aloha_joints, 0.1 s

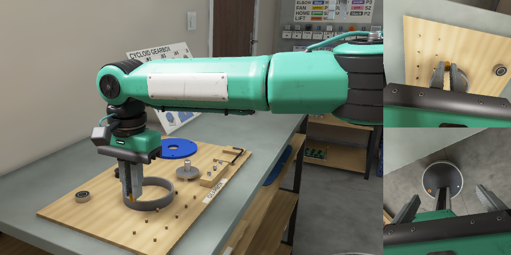R joints 142 42 -100 125 -44 89 -100, 347 -137 378, 0 1 -100, 0 -100 -1, 110. L joints 111 94 -115 81 -91 86 -90, 418 754 76, 0 0 -100, 98 21 0, 11. Torso joints 619. Base. Camera -23 1126 403, 59 -74 -33, -78 -62 0
[1.931, 1.648, -2.006, 1.417, -1.588, 1.493, -1.579, 0.10, 2.481, 0.733, -1.746, 2.184, -0.768, 1.560, -1.752, 1.00, 0.619, 0.000, 0.000, 0.000]

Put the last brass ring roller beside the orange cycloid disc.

[1.918, 1.640, -1.983, 1.505, -1.591, 1.506, -1.579, 0.00, 2.481, 0.732, -1.745, 2.184, -0.768, 1.560, -1.751, 1.00, 0.619, 0.000, 0.000, 0.000]
